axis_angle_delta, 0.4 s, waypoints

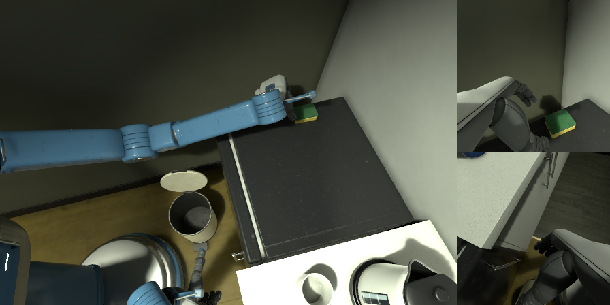R 554 -68 807, 37 58 -72, 6 -79 -61, 136, tips 21 -16 175, 30 148 177, 6 149 178, -18 150 173, -40 147 146. L 978 419 972, 46 4 -89, -5 -100 -7, 92, tips 21 -10 177, 34 -123 178, 9 -123 178, -14 -57 94, -30 -56 84. Camera 670 -101 1722, 5 45 -89, 97 -23 -6

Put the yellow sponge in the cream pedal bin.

right position: 0.0 0.0 0.0; rotation: 0.74 0.11 0.66 0.1; thumb: 0.0 0.0 0.0; index: 0.0 0.0 0.0; middle: 0.0 0.0 0.0; ring: 0.0 0.0 0.0; little: 0.0 0.0 0.0
left position: 2.0 0.5 -0.3; rotation: -0.15 -0.45 0.88 1.2; thumb: 0.0 0.0 0.0; index: 0.0 0.0 0.0; middle: 0.0 0.0 0.0; ring: 0.0 0.0 -0.1; little: 0.0 0.0 0.0
